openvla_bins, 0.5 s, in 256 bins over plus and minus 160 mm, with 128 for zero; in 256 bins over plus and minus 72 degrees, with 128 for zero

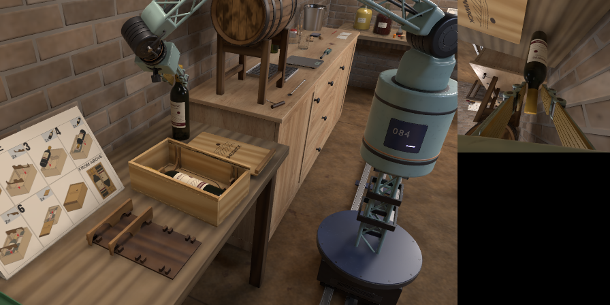R -196 -275 1366, 17 17 97, -97 -15 20, 43. Camera 730, 3 -86 -52

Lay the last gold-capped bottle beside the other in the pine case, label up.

128 129 128 128 128 128 1
